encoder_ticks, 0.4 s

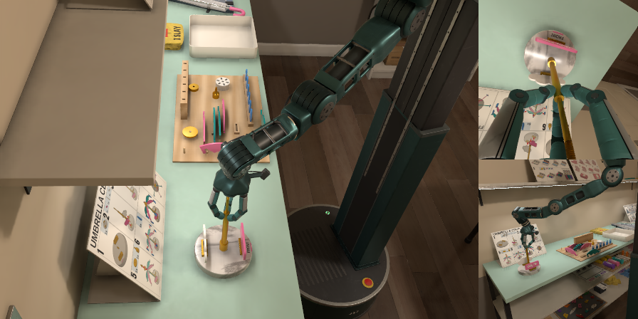R joints -25 60 32 -21 -112 -41, 603 212 193, 13 15 -98, 45 87 19, 10, tips 0 -14 152, 12 7 152, -11 6 152. Torso joints 788. Base. Camera 881 903 1183, -27 -64 -72, -94 32 7
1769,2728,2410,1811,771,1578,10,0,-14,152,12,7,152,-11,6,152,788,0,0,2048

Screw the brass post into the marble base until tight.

1765,2691,2492,1754,800,1394,13,0,-16,152,13,7,152,-12,6,152,788,0,0,2048
